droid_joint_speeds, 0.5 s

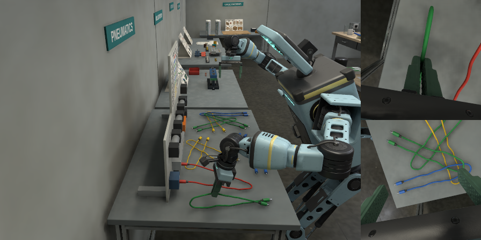R joints 141 78 -83 103 116 -110 -53, 405 -415 285, 2 25 -97, 100 -4 1, 110. L joints 120 73 -96 99 83 -74 32, 534 455 80, 26 2 -96, 8 -100 0, 5. Torso joints 408. Base. Camera 595 1331 761, 6 -91 -40, -100 -6 -2

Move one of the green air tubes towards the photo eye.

[-0.01, 0.00, -0.01, 0.00, 0.00, 0.01, 0.00, 0.00, -0.20, -0.09, -0.12, -0.16, -0.08, 0.30, -0.01, 0.82, 0.003, 0.000, 0.000, 0.000]
